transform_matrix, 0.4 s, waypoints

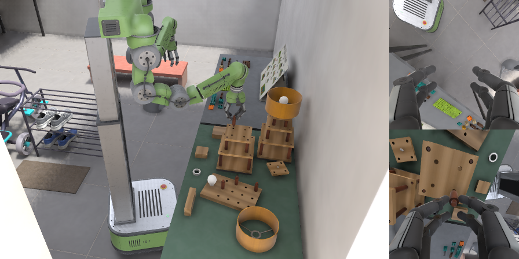R 507 -148 264, 0 0 -100, -100 10 0, 16, tips 18 -16 147, 18 16 147, -18 13 147, -18 -15 146. L 266 541 265, 0 0 -100, -37 93 0, 69, tips 18 43 147, 18 -43 147, -18 -43 146, -18 43 147. Base. Camera 48 -1525 1228, 15 79 -59, 98 -18 1
right matrix: -0.097 -0.995 -0.003 0.507 -0.995 0.097 0.001 -0.148 -0.001 0.003 -1.000 0.264; gripper: 0.016; thumb: 0.018 -0.016 0.147; index: 0.018 0.016 0.147; middle: -0.018 0.013 0.147; ring: -0.018 -0.015 0.146
left matrix: -0.929 -0.371 -0.003 0.266 -0.371 0.929 -0.001 0.541 0.003 0.000 -1.000 0.265; gripper: 0.069; thumb: 0.018 0.043 0.147; index: 0.018 -0.043 0.147; middle: -0.018 -0.043 0.146; ring: -0.018 0.043 0.147
base: 0.000 0.000 0.000

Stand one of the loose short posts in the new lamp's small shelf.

right matrix: -0.097 -0.995 -0.002 0.507 -0.995 0.097 0.002 -0.148 -0.001 0.003 -1.000 0.254; gripper: 0.013; thumb: 0.018 -0.015 0.146; index: 0.018 0.015 0.146; ring: -0.018 -0.014 0.146
left gripper: 0.070; index: 0.018 -0.043 0.146; ring: -0.018 0.041 0.147
base: 0.000 0.000 0.001
